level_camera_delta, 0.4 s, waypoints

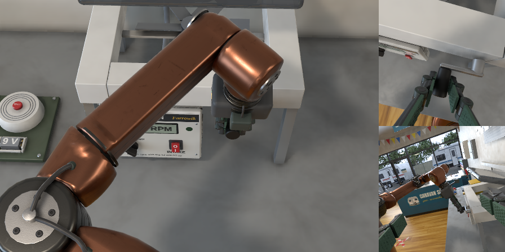R 472 527 552, -99 7 -9, -9 2 100, 138. L 76 770 581, -2 95 32, 100 3 -4, 25. Camera 1010, -1 80 60, 100 1 0

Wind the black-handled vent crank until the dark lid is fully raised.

R501500499500500500500 L519437498501500499491
